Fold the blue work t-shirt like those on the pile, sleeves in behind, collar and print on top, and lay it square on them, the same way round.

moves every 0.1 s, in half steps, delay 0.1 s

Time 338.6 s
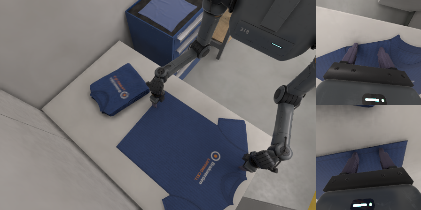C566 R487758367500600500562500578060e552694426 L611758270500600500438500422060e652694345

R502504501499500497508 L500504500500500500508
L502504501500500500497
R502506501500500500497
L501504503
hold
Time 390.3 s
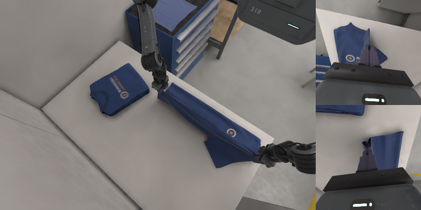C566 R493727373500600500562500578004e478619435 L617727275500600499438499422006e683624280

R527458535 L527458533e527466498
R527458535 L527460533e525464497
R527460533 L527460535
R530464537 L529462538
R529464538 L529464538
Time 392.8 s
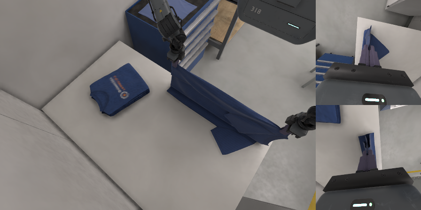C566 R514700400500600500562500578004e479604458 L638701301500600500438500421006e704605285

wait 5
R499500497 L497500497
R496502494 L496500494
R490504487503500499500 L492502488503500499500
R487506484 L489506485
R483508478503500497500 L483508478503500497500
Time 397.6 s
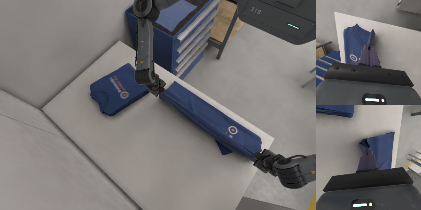C566 R493732373519595524559469575004e480624417 L617732275518596524441530425005e663625275

R493530491503500497500 L494530493504500495500
R489528489503500499500 L491528490
R488526486503500499500 L489526485501500498500
R487524484 L488524482
R486522481 L484522482
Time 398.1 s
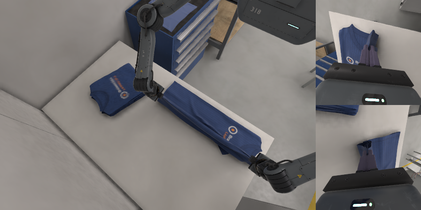C566 R491739371521594527558466573004e484629408 L616739273521594526441534426005e654629277

R484520480 L482520480
R485520479 L483520478
R483518478 L483520478
R482518480 L482520480
R482520480 L482520480
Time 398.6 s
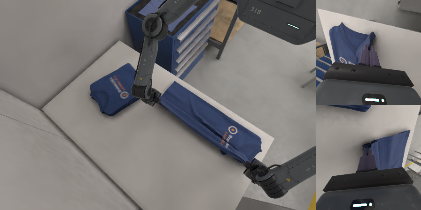C566 R487745365521594527558465573004e489632398 L611745267521594527442534426005e642632279

R482520480 L484520480
R484520480 L486518481501500498500
R487516484 L490518487
R490512487 L488514488500500500500e425514549
R492512488e546508457 L491512485e445510542
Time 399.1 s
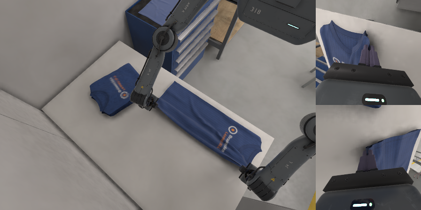C566 R483750360521594527558466573004e500636385 L607750262521594527442535426005e624637288

R491516490e541510469 L483508478497500501500
R485514489e543520479 L484510480e492498503
R489510485e537520489 L492512488e502496496
R493508486 L499512493e500506504
R492506492e491494501 L498508495e497512512
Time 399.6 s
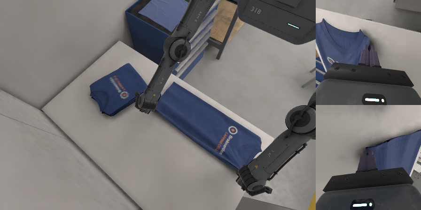C566 R480754356521594527558466574004e512640377 L603753258521594527442534426005e616638293

R494504498e475482503 L496504498502500501500e496514516
R498502499e478482502 Le496510514
hold
hold
L500500500
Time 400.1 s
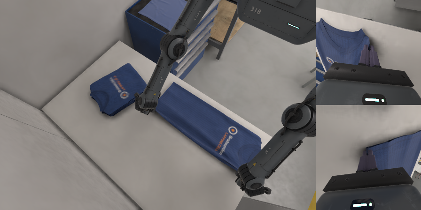C566 R479755355521594527558466574004e509637377 L603754257520594527442534426005e616640296

hold
hold
hold
R500500500500500500519 L500500500500500500517
hold
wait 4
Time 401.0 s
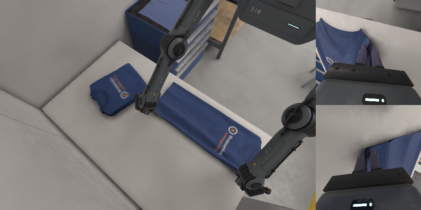C566 R479755355521594527558466574022e509637377 L603755257520594527442534426022e616640296

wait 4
R500498500 L501498498
R499492497 L500492496
R495486496 L497486492
R492478492 L493480491501502498500e495482485
R492472492 L495474491e495476481
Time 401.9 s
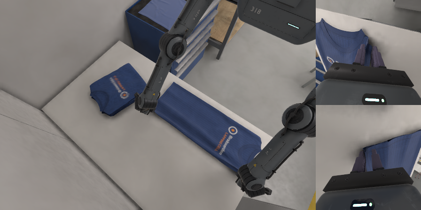C566 R479753355521594527558466574023e507636377 L602753256520594527442534426022e615640295

R491468490 L493468491500500500500e496476483
R493466491 L492466492
R495470491e488482497 L494470493
R494476493e494492498 L494474493
R499486497 L500484496
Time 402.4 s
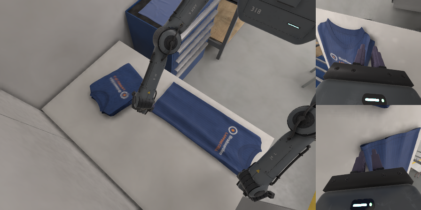C566 R477745352521594527558466574023e502628376 L600745254520594527441534427022e615633290

R498494499
hold
hold
hold
Le490514518
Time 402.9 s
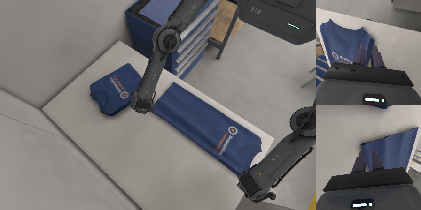C566 R476743352521594527558466574023e501628376 L600743253521594527441534427022e615632289

Le483524530
Le484526532
Le487526531
hold
Le497510512
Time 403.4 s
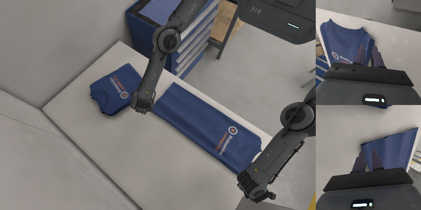C566 R476743352521594527558466574023e501628376 L600743253521594527441534427022e612637296

hold
hold
hold
Le502490490
Le505480478
